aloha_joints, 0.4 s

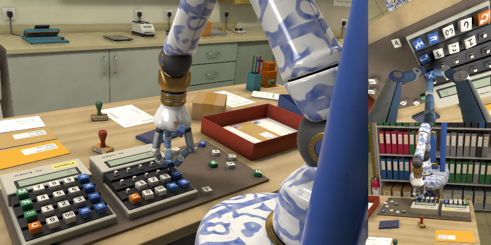R joints -22 29 -18 117 15 36 -49, 463 52 76, 0 0 -100, 72 69 0, 20, tips 0 -18 146, 15 9 146, -17 10 146. Torso joints 531. Base. Camera -241 437 487, 80 -48 -36, -49 -87 6
[-0.382, 0.508, -0.306, 2.039, 0.256, 0.629, -0.856, 0.14, 0.000, -0.018, 0.146, 0.015, 0.009, 0.146, -0.017, 0.010, 0.146, 0.531, 0.000, 0.000, 0.000]

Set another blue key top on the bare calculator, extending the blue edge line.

[-0.371, 0.533, -0.294, 2.041, 0.267, 0.602, -0.863, 0.14, 0.000, -0.019, 0.146, 0.015, 0.010, 0.146, -0.017, 0.010, 0.146, 0.531, 0.000, 0.000, 0.000]
